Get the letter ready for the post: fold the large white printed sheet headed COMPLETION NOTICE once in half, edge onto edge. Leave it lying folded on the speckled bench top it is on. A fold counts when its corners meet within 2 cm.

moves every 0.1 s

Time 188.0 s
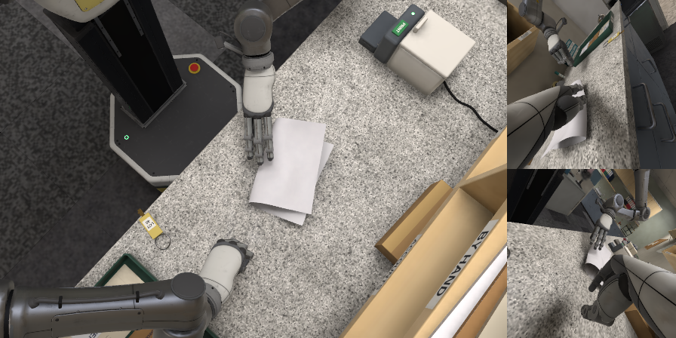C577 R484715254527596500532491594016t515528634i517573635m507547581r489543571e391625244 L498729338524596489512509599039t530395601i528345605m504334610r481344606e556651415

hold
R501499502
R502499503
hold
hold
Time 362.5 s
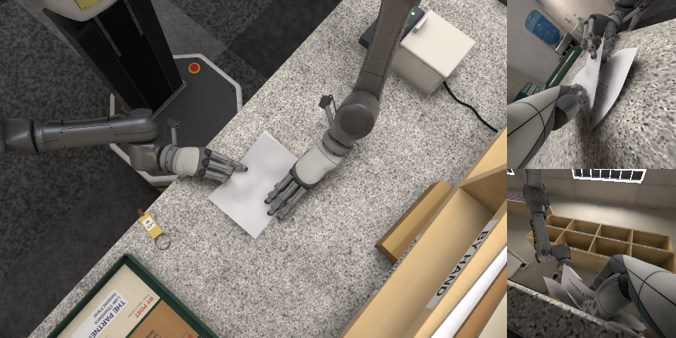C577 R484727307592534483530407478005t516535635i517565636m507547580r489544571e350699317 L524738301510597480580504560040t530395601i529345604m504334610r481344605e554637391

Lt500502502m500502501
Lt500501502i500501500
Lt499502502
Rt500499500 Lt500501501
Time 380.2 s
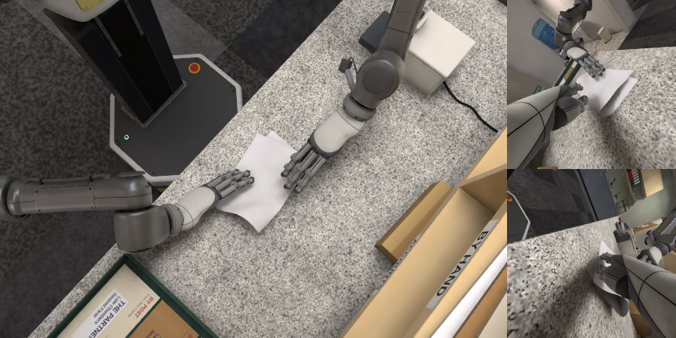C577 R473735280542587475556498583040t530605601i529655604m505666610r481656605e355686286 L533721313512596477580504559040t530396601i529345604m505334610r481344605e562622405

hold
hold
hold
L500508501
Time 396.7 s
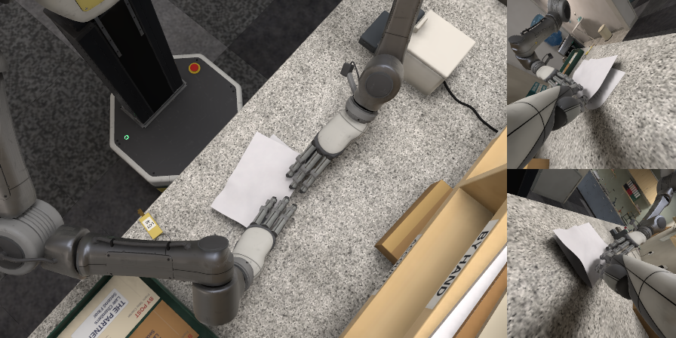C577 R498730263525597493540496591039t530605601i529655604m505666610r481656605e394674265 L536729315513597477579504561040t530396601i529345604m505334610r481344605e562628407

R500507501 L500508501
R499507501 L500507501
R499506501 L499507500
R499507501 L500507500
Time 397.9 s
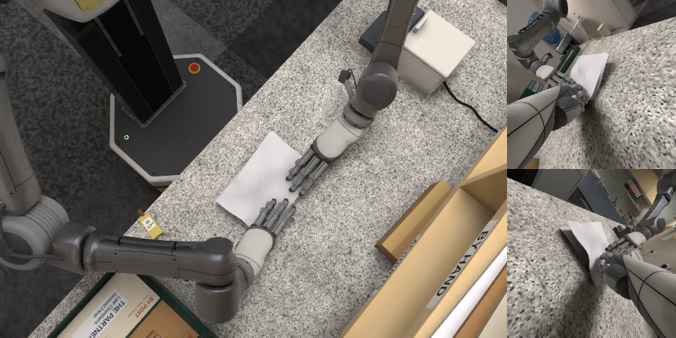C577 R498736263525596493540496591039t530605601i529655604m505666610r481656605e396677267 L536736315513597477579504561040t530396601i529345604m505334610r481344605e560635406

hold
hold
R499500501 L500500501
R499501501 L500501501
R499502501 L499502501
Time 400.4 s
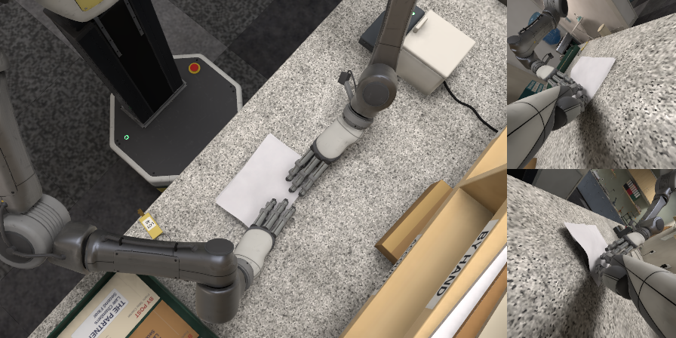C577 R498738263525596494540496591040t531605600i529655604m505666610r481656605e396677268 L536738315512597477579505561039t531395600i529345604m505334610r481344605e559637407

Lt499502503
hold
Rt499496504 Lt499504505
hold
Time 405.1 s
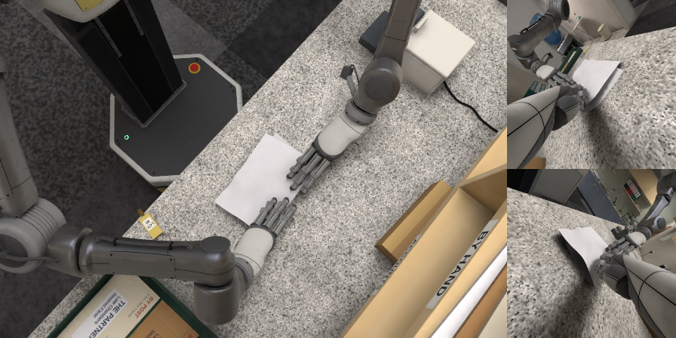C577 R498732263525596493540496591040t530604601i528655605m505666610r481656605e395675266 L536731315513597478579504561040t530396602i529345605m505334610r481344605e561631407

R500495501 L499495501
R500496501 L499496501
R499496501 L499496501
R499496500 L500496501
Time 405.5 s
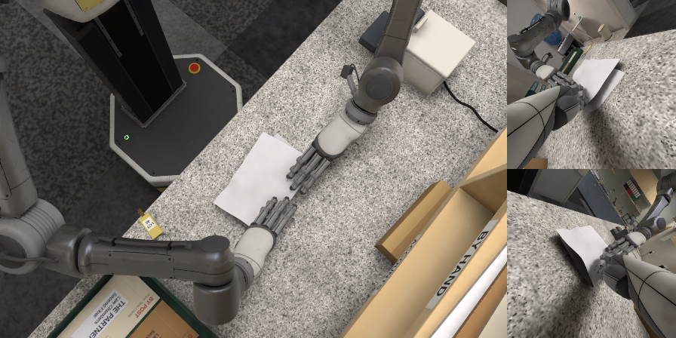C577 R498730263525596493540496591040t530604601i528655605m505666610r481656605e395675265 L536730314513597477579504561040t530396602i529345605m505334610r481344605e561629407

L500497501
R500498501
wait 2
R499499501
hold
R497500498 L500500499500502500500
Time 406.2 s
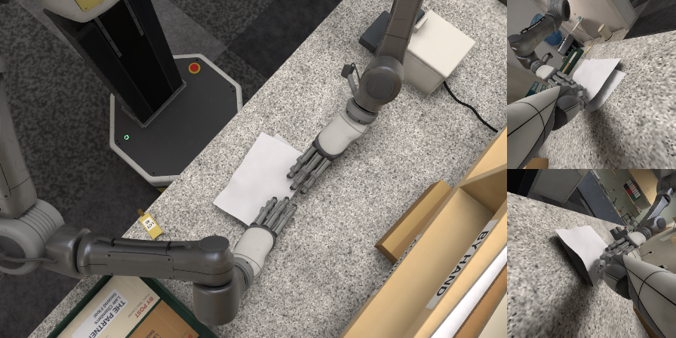C577 R498730262525596493540496591040t530604601i528655605m505666610r481656605e395674265 L536729314513597477579504561040t530396602i529345605m505334610r481344605e561629407

R496501497 L501501497500504500500
R496501496 L502502496500505500500
R497501497 L502502496500505499500e497509495
R498502498 L502502496499504499500e497509495
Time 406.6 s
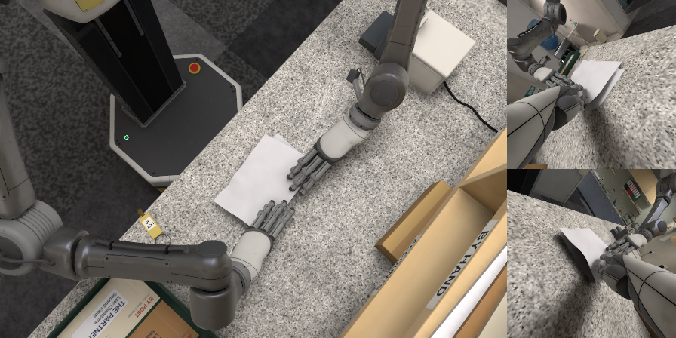C577 R497731261525596493540496591040t530604601i528655605m505666610r481656605e394674265 L537731312512597477584503555040t530396602i529345605m505334610r481344605e561631405

R499502500 L502502496500504500500e496508494
R499502500 L502502497500503500500e496508493
R499503500 L501504497500503500500e496508493
R499503500 L501504497500503500500
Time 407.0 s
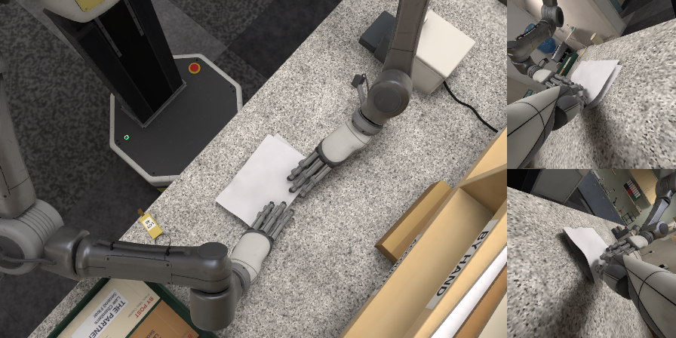C577 R496732260525596493540496591040t530604601i528655605m505666610r481656605e394675265 L538732311510596476586503551040t530396602i529345605m505334610r481344605e559634403

R499503501 L502503497500503500500
R499503501 L501503498
R500503501 L501504498500502500500
R500503501 L501504498500502500500
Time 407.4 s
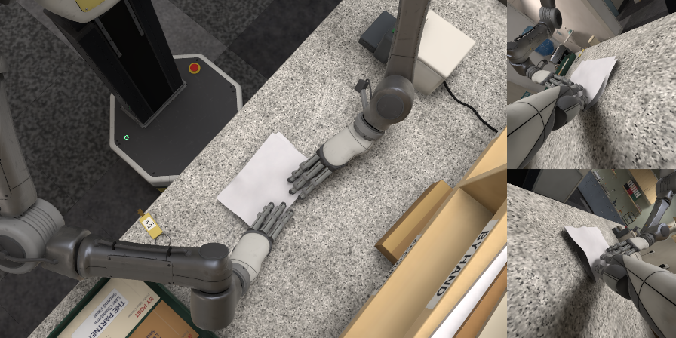C577 R496734260525596493540496591040t530604601i528655605m505666610r481656605e394675266 L539734309509597476588504548040t530396602i529345605m505334610r481344605e558636401

R499504500 L503504498500502500500
R499505501 L502504499500502500500
R500504501 L501503499
L500502500500501499500
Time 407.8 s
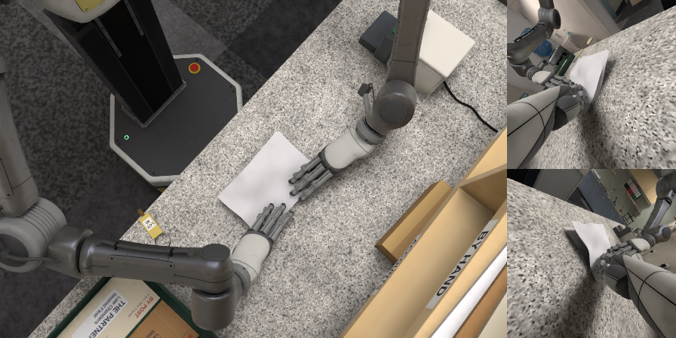C577 R496736260525596493540496591040t530604601i528655605m505666610r481656605e395676266 L540736308509597476589504546040t530396602i529345605m505334610r481344605e557638399

L500500501
hold
R499499501
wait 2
R500501501
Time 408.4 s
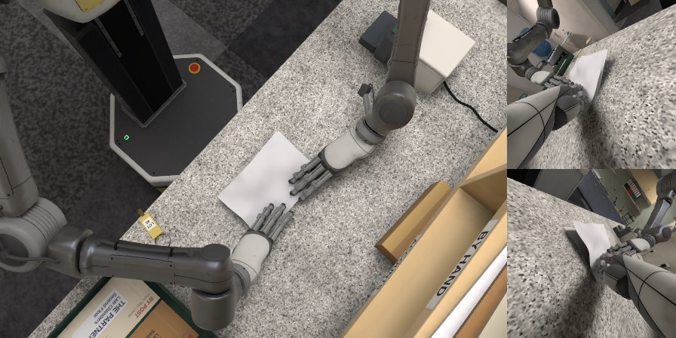C577 R496736260525596493540496591040t530604601i528655605m505666610r481656605e395676266 L540736308509597476589503545040t530396602i529345605m505334610r481344605e557638399

R499502501
R499502501
R499502501
hold
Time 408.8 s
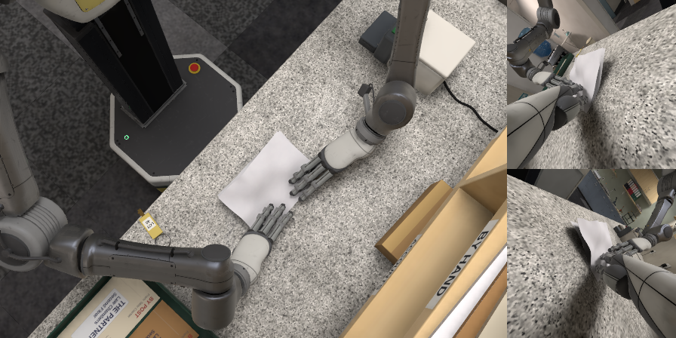C577 R496737260525596493540496591040t530605601i528655605m505666610r481656605e395676267 L540736308509597476589503545040t530396602i529345605m505334610r481344605e557638399

R500500501 L500499501
R500500501 L501499499499501500500
L502499498
Ri501500500 L503499498500502500500
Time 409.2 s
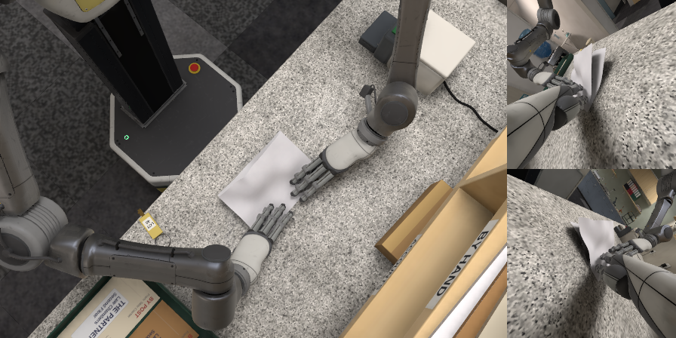C577 R496738260525596493540496591040t530605601i529655605m505666610r481656605e395676267 L541736307509596475590503544040t530396602i529345605m505334610r481344605e557638399

L504499498
L504498497500502500500
L503498497
L503498498500501500500
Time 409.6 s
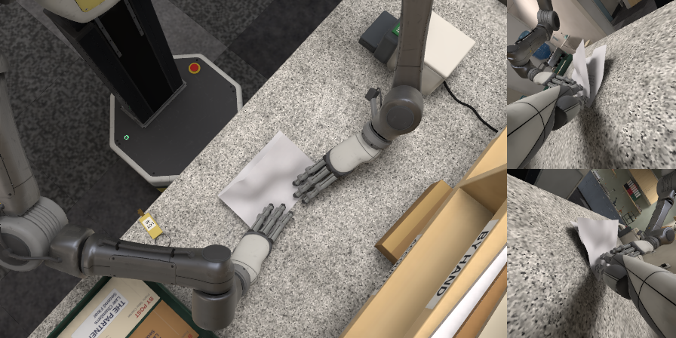C577 R496738260525596493540496591040t530605601i529655604m505666610r481656605e395676267 L542736306508596475591503542040t530396602i529345605m505334610r481344605e556639397

L503499498500502500500
L503499498
Ri500499500 L503499498500501500500
hold
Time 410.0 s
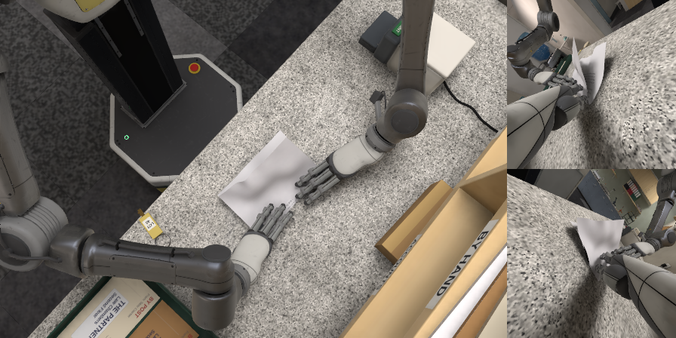C577 R496738260525596493540496591039t531605601i529655604m505666610r481656605e395677267 L544736305507596475592503540040t530396602i529345605m505334610r481344605e555639395

hold
hold
Rt500499501
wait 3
L499500502
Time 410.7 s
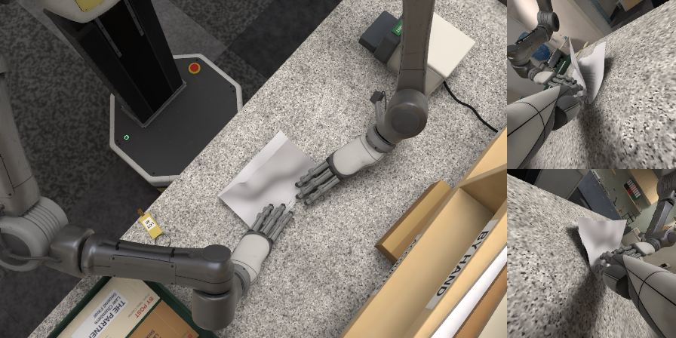C577 R496738260525596493540496591039t530605601i529654604m505666610r481656605e395676267 L544736305507596475592503540040t530396602i529345605m505334610r481344605e555639395

L499501502
Rt500499501 L499502502
L499503501
L499503501
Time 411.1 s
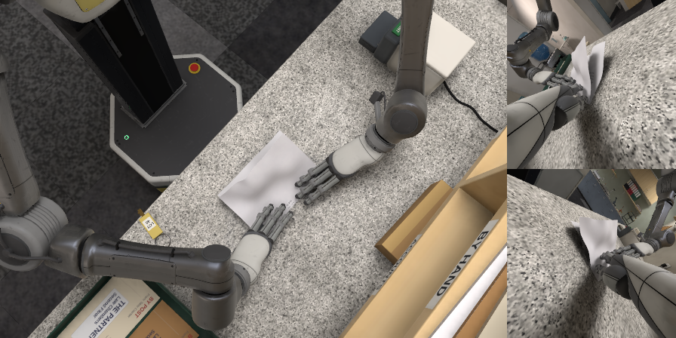C577 R496738260525596493540496591039t530605601i529654604m505666610r481656605e395676267 L544737305507596475592503540040t530396602i529345605m505334610r481344605e555640395

L499503501
Ri500500501
L500502501
hold
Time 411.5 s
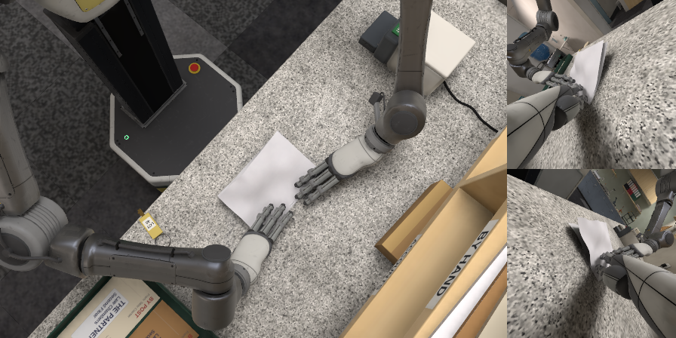C577 R496738260525596493540496591040t530604601i529655605m505666610r481656605e395676267 L544738305507597475592504540038t531394600i529345605m505334610r481344605e555641395

hold
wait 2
Lt499502502
Ri500501500
Lt499503503
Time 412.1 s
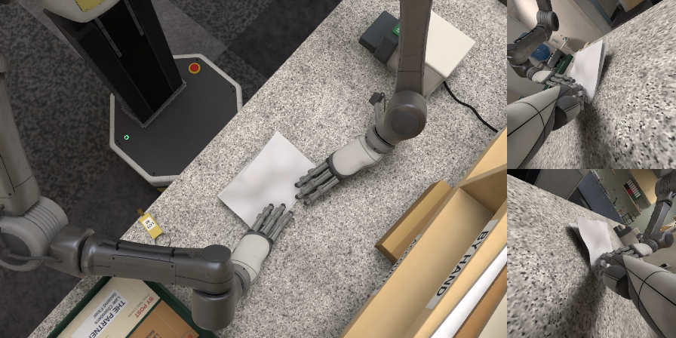C577 R496738260525596493540496591040t530604601i529655605m505666610r481656605e395676267 L544738305507597475592504540038t531394599i529345605m505334610r481344605e554642395

hold
hold
Lt500501502
Ri501500499 Lt500502502
Lt499503503
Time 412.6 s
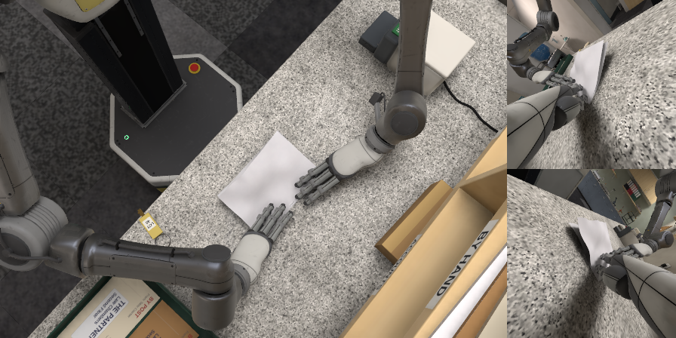C577 R496738260525596493540496591040t530604601i529655604m505666610r481656605e395676267 L544738305506597475592504540039t531394600i529345605m505334610r481344605e554642395

Ri501500500 Lt499503504
Lt499504505
Ri500499501 Lt499503504
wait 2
Lt499504504
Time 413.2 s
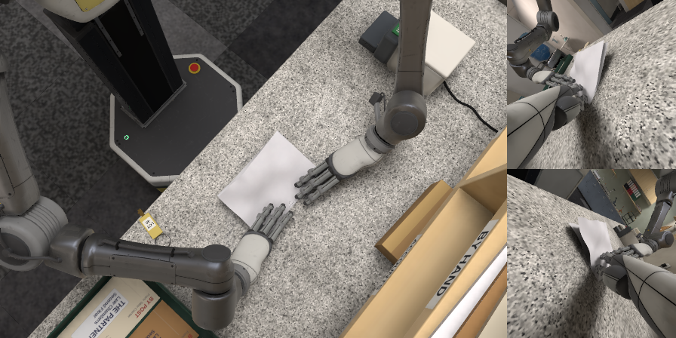C577 R496738260525596493540496591040t530604601i529655604m505666610r481656605e395677267 L544738305506597475592504540039t531395600i529345605m505334610r481344605e554642395

R500499501 L499499502t499504505
R500498501i500499501 L499498502
R499497501 L500497501t499503503
R499496501 L501496501t499503503
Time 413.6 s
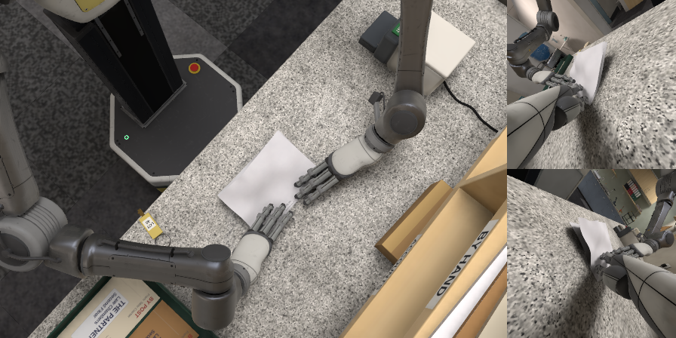C577 R496737260525596493540496591040t530604601i529654605m505666610r481656605e395676267 L544737305507597475592504540041t530397602i529345605m505334610r481344605e555641395

R500496501 L500496502
R500497501t500501500i500501500 L499496502t500499500
Lt501498498
L499498501t501497497
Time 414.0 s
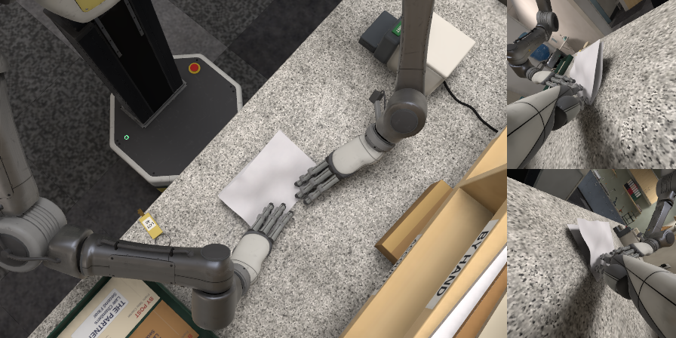C577 R496736260525596493540496591040t530605601i529656604m505666610r481656605e395676266 L544736305507596475592503540041t530397603i529345605m505334610r481344605e555640395

Ri500501499
Ri500501498
hold
hold
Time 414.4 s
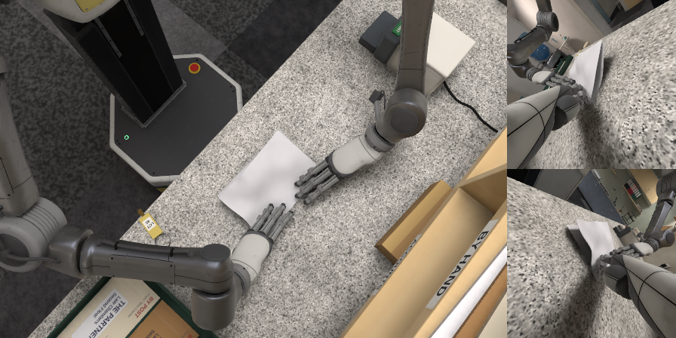C577 R496736260525596493540496591039t530605601i529654606m505666610r481656605e395676266 L544736305507596475592503540039t530395601i529345605m505334610r481344605e555639395

R499497501i500501498 L499497501
R499496501 L499496502
R500496501 L499496502
R500496501 L498496503
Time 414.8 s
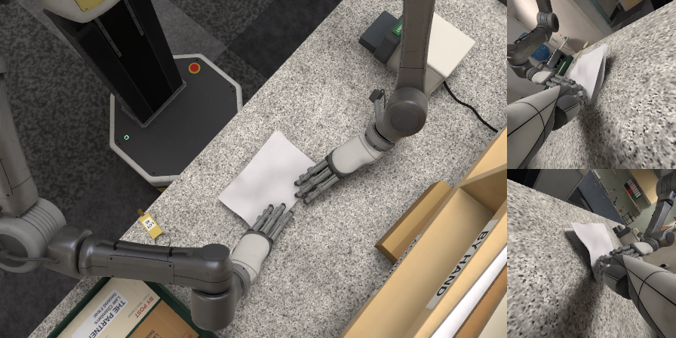C577 R496735260525596493540496591038t530605601i529653608m505666610r481656605e395676266 L543735305507596475592503540039t530395601i529345605m505334610r481344605e556639396

R500496501i500503497 L498496502
L499496502
R499498501i500503496 L499497502
R499498501
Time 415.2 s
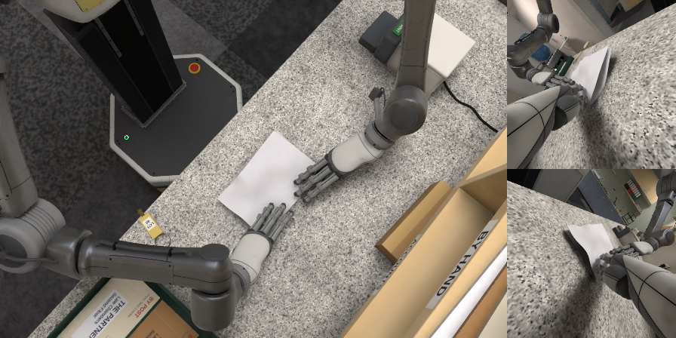C577 R496735260525596493540496591040t530605601i529656604m505666610r481656605e394676266 L543734306507597475592503540039t530395601i529345605m505334610r481344605e556638396

Ri500500499
Ri500499501
hold
R500498501 L499498501
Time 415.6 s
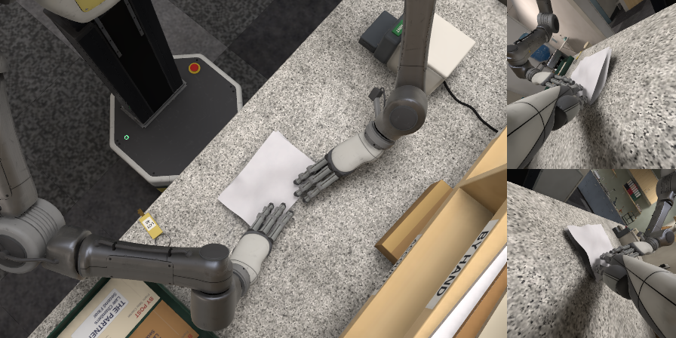C577 R496734260525596493540496591040t530605601i529655604m505666610r481656605e394676266 L543734306507597475592503540039t530395601i529345605m505334610r481344605e556638396

R500496501 L498496502
R500495501 L498495503
R499495502 L498496503
R499496501 L498496503
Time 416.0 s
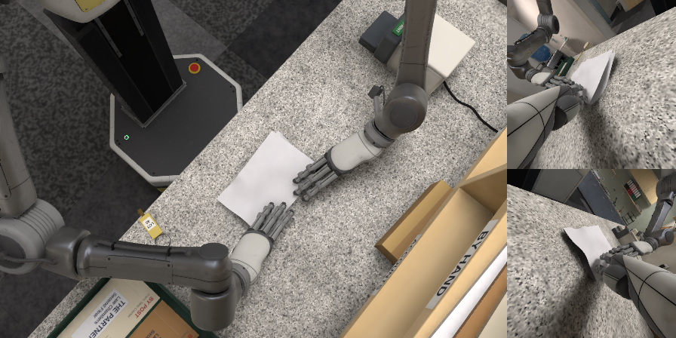C577 R496733260525596493540496591040t530605601i529655605m505666610r481656605e394675266 L542733306507596475592503540039t530395601i529345605m505334610r481344605e557636397

R499496501 L498496503
L498497502
L498498502
hold
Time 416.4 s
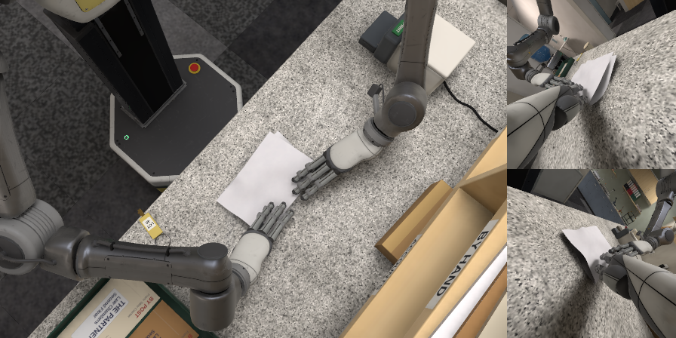C577 R496732260525596493540496591040t530605601i529655605m505666610r481656605e394675265 L542732307507596475592503540039t530395601i529345605m505334610r481344605e557635398

hold
L500499501
R500498501
R500496501 L499497502
R500495501 L498496503
R499495501 L498495503
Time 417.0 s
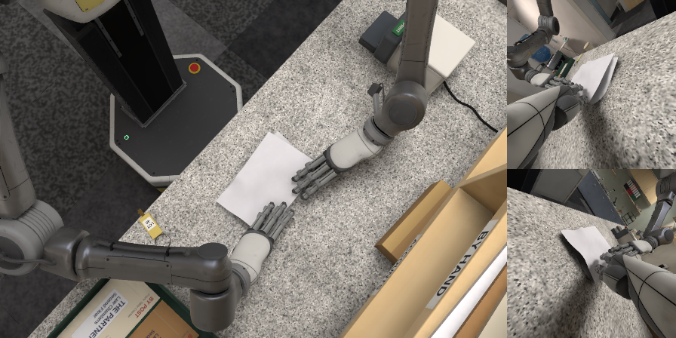C577 R496731260525596493540496591040t530605601i529655605m505666610r481656605e394675265 L542731307507596475592503540039t530395601i529345605m505334610r481344605e558635398

R499496501 L497495503
R499496501 L497495502
R500496501 L498496502
hold
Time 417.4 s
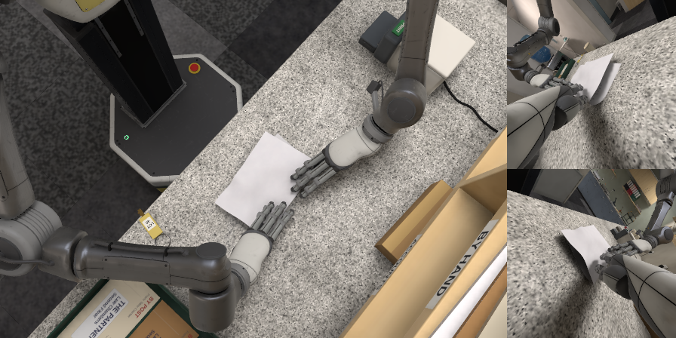C577 R496730260525596493540496591040t530605601i529655605m505666610r481656605e394674265 L541730308508596475592503540039t530395601i529345605m505334610r481344605e558633399

hold
hold
hold
hold
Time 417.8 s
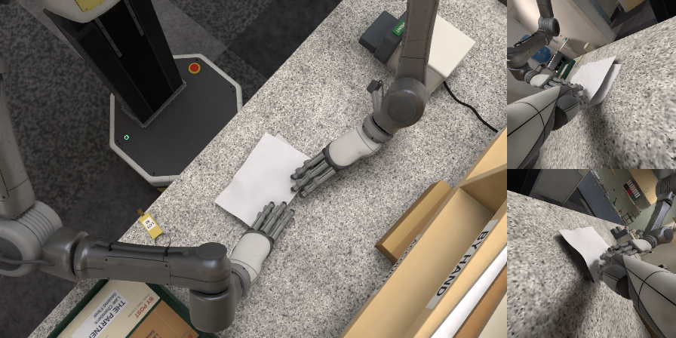C577 R496730260525596493540496591040t530605601i529655605m505666610r481656605e394674265 L541729308507596475592503540039t530395601i529345605m505334610r481344605e558633399

hold
hold
hold
hold
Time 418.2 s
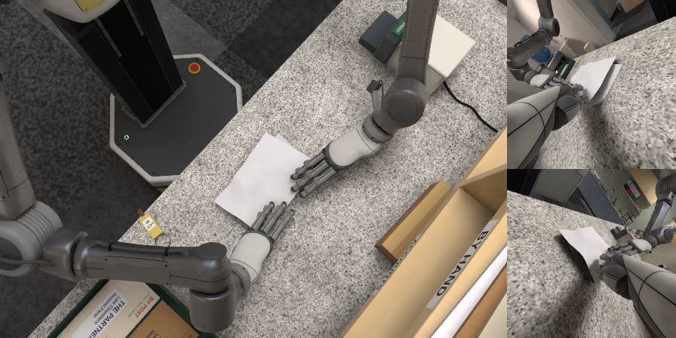C577 R496730260525596493540496591040t530605601i529655605m505666610r481656605e394674265 L541729308507597475592503540039t530395601i529345605m505334610r481344605e558633399

hold
R499501501 L499502501500499500500
R498504500500501500500 L499504501500498500500
R498506500 L499506501500497500500
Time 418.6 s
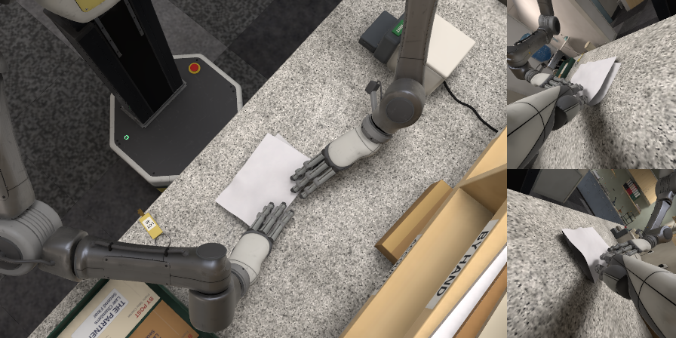C577 R496731260525597493541496591040t530605601i529655605m505666610r481656605e394674265 L541731308508597475591503542039t530395601i529345605m505334610r481344605e558634399

R498505500500502500500 L499506501500496500500
R498505500 L498506501500496500500
R498505500 L498505501500497500500
R498505500500501500500 L499505500499497500500
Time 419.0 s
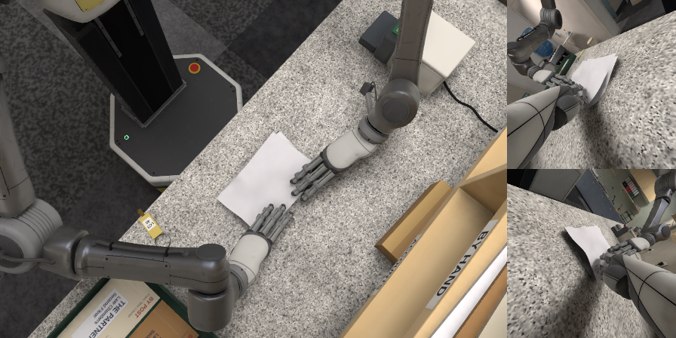C577 R496734259525597492542496590040t530605601i529655605m505666610r481656605e393675266 L540734308509597476588504546039t530395601i529345605m505334610r481344605e558636399

R498505500 L499506500499497500500
R498505500499502500500 L499506501500497500500
R498505500 L499505501500497499500
hold
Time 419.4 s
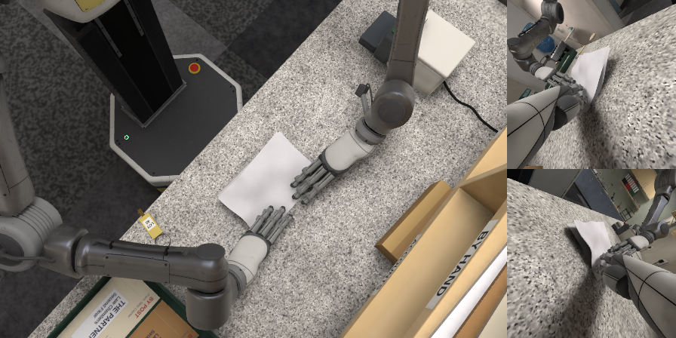C577 R495736259525597491544497589040t530605601i529655605m505666610r481656605e393676267 L540736307510596476586503550039t530395601i529345605m505334610r481344605e557638400

L499500501500499500500
R500499501
hold
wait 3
R499501501 L499501502
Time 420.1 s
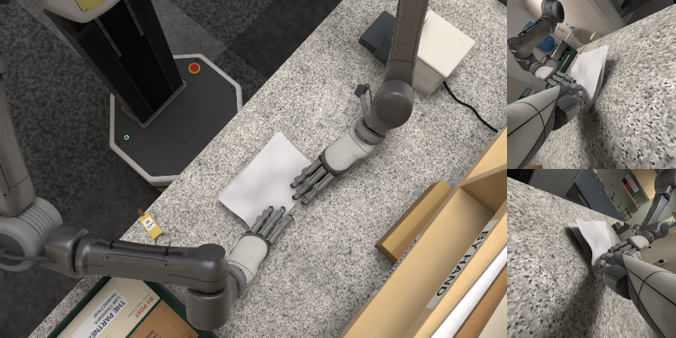C577 R495737259525596491544497590040t530605601i529655605m505666610r481656605e393677267 L540736307510597476586503551039t530395601i529345605m505334610r481344605e557638400

R499502501 L499503502
R500503501 L500504501
R500503501 L500503500
R500503502 L500503501t500501501
